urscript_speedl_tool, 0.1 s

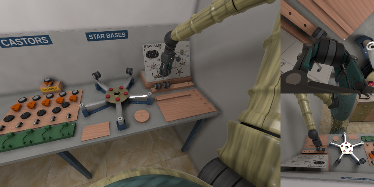R 181 432 722, -2 100 5, -80 2 -60, 44. Base. Head -24 42. Camera 624, 0 66 75, 100 0 0

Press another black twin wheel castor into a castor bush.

speedl(in_tool([-0.073, 0.223, -0.012, -0.01, 0.00, -0.54]), a=5)
rq_move(197)
set_base([0.000, 0.000, 0.00])
set_head([0.00, 0.00])
